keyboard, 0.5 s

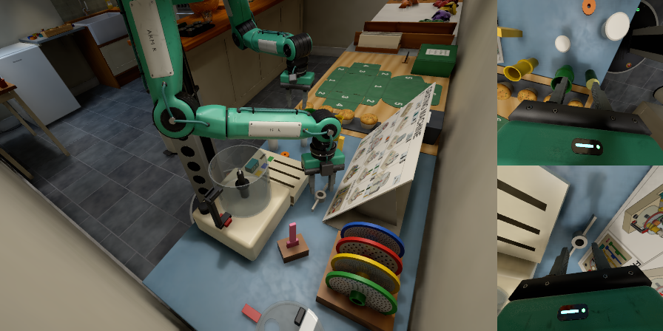R 150 575 467, 1 98 -21, 100 1 8, 45. L 124 479 812, 0 100 0, -89 0 46, 48. Base. Camera 628, -9 69 72, 99 13 0

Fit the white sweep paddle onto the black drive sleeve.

R> a1 f28
